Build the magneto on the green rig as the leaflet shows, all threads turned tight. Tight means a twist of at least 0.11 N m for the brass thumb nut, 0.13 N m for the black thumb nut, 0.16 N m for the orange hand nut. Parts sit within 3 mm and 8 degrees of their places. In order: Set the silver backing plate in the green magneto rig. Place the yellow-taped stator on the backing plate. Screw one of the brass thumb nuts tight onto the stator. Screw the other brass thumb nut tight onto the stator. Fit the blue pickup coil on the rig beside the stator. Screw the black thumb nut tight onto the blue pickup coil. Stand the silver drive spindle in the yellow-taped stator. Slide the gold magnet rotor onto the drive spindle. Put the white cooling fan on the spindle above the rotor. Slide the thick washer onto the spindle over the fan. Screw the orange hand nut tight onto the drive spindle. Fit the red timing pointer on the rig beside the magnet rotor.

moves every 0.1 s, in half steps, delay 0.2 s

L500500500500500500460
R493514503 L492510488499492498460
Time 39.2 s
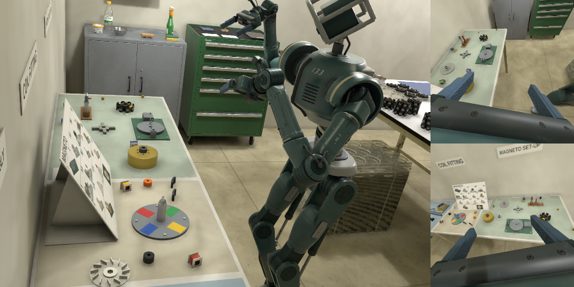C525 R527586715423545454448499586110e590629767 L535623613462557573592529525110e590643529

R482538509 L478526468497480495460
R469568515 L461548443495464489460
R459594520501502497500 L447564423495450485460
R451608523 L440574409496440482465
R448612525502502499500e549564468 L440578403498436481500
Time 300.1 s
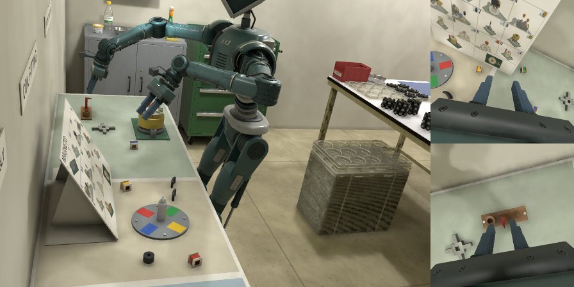C525 R381678718467594491474500597030e448608777 L456645595446579471452499588039e555604579

R489530496
R492522497
R496510500
hold
hold
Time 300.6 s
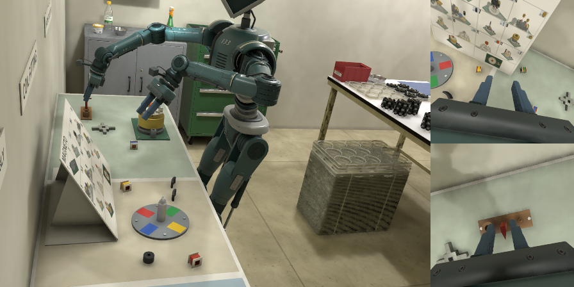C525 R378685717467594491475500597030e448612773 L456645595446579471453499588039e555604579

hold
R500500500500500500470
hold
hold
hold
hold
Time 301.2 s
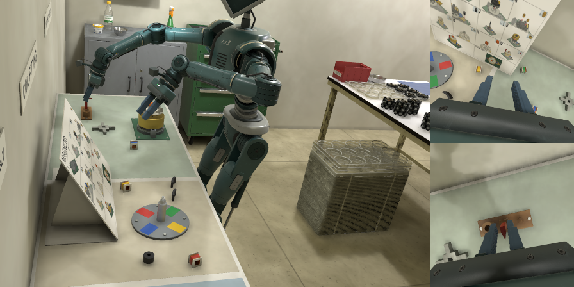C525 R378685717466594491475500597012e448612773 L456645595446579471453499588039e555604579

hold
R500488500
R500470500
R505448496500496500500
R515432490500492500500
R534420479500482500500e501450521
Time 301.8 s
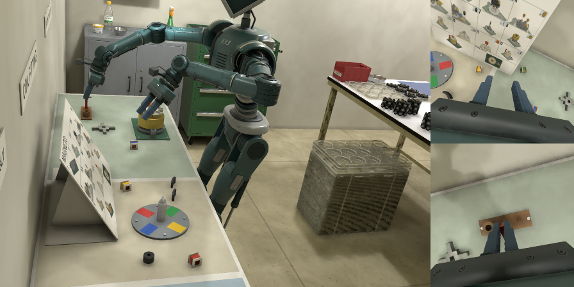C525 R379681717467594491475500597009e448609775 L456645595446579471453499588039e555604579

R558410468502468499500e504446527
R577412456501456497500e507450528
R590424448499450498500e509456524
R601448442499444498500e507474519
R610472438501440497500e504486509
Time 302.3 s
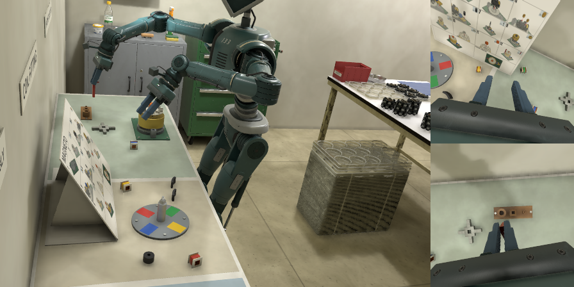C525 R393658709470594483450500586009e449596782 L456645595446579471453499588039e555604579

R617488435502436499500
R621498433500434500500
R617500435499436498500
R617502435501436497500 L500500500
R617500435499436498500
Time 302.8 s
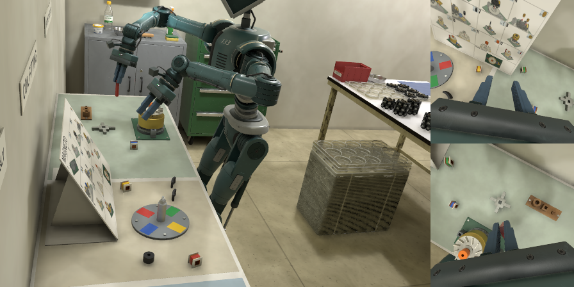C525 R423653692484594470411499545009e449594781 L456645595446579471453499588039e555604579

R620500435499436498500
R615508440500438500500
R605524445500442500500
R575550462499458498500e497526453
R538580482499480498500e498536472
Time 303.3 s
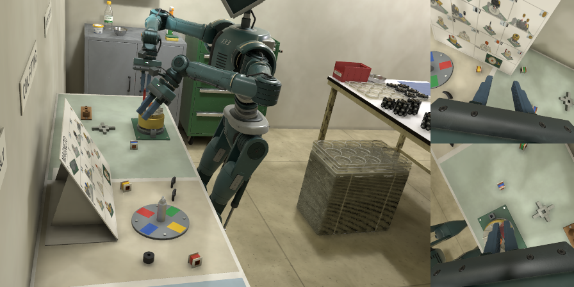C525 R454654676503594466401499488009e448597767 L456645595446579471453499588039e555604579

R509582496
R498564501500500500500
R498538501
R500518500
hold
